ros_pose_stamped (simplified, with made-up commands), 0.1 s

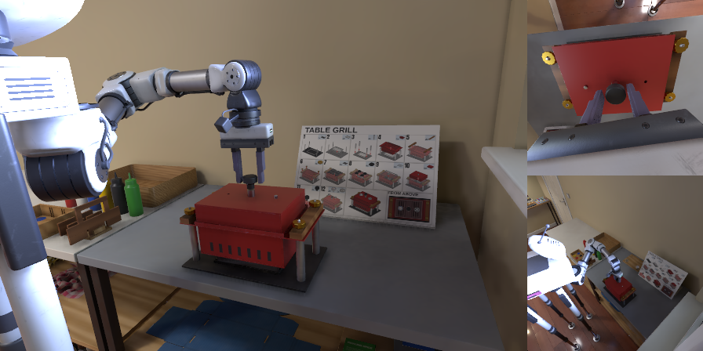R 564 -124 212, 0 -1 -100, -40 92 0, 41. Base. Camera 34 -621 423, 73 63 -28, 64 -77 -6
pose: {position: {x: 0.5644, y: -0.1241, z: 0.2116}, orientation: {x: 0.205, y: -0.979, z: 0.002, w: 0.003}}
gripper: {position: 0.0410}
base: {forward: 0.0000, left: 0.0000, turn_left: 0.000}

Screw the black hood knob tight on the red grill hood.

pose: {position: {x: 0.5644, y: -0.1246, z: 0.2119}, orientation: {x: 0.443, y: -0.896, z: 0.002, w: 0.004}}
